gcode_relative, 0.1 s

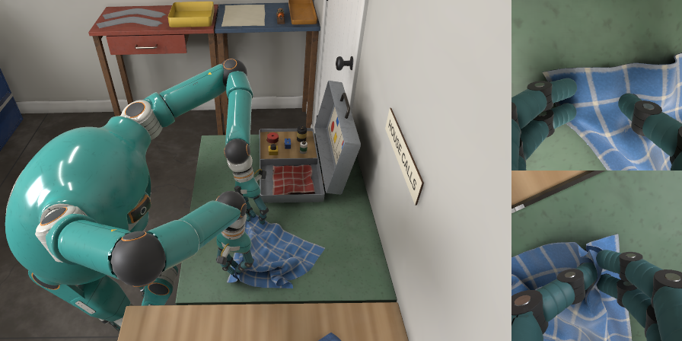R 454 -115 54, 0 -1 -100, -99 16 -1, 0, tips 0 -8 146, 12 8 146, -12 7 147. L 469 101 24, 24 -17 -96, 79 -54 29, 34, tips 0 27 145, 12 -24 146, -12 -25 146. Base. Camera 649 -796 1014, -14 74 -66, 98 17 -2

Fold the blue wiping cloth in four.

T1 G91 G1 X0.0 Y0.0 Z0.0 A0.0 B0.0 C0.0 S0.4
T2 G91 G1 X-1.5 Y0.8 Z-2.0 A1.8 B2.8 C0.2 S40.7
T2 M100 (index) 0.0 -1.0 -0.8
